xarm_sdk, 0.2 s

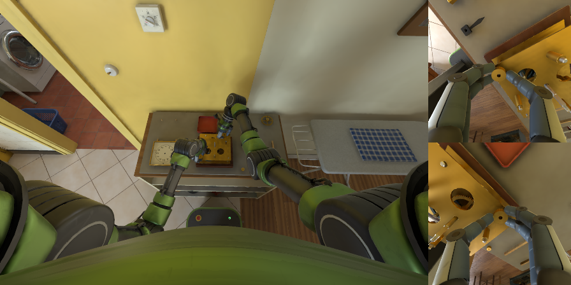R 572 -59 119, 0 0 -100, 75 -66 0, 17, tips 0 -18 145, 12 16 146, -12 16 146. L 437 76 117, -1 0 -100, 81 -59 0, 18, tips 0 19 146, 12 -16 147, -12 -16 147. Base. Head 0 63. Camera 97 1 953, 45 0 -89, 0 -100 0
right.set_servo_cartesian([572.2, -58.6, 118.7, 179.8, 0.0, 48.8])
right.set_gripper_position(115)
right.move_thumb(0.0, -18.1, 144.7)
right.move_index(11.5, 16.4, 146.1)
right.move_middle(-11.5, 15.7, 146.4)
left.set_servo_cartesian([437.4, 75.9, 117.0, -179.7, 0.1, 53.9])
left.set_gripper_position(124)
left.move_thumb(0.0, 19.2, 145.7)
left.move_index(11.5, -16.4, 146.9)
left.move_middle(-11.5, -16.4, 147.3)
base.move(0.0, 0.0, 0.0)
head.move(0.0, 63.0)

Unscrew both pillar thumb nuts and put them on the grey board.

right.set_servo_cartesian([572.4, -57.3, 118.9, 179.8, 0.0, 30.3])
right.set_gripper_position(148)
right.move_thumb(0.0, -21.1, 144.7)
right.move_index(11.5, 19.4, 146.1)
right.move_middle(-11.5, 18.7, 146.4)
left.set_servo_cartesian([436.5, 75.3, 117.4, -179.7, 0.2, 35.4])
left.set_gripper_position(160)
left.move_thumb(0.0, 23.2, 145.7)
left.move_index(11.5, -19.4, 146.9)
left.move_middle(-11.5, -18.4, 147.3)
base.move(0.1, 0.2, 0.0)
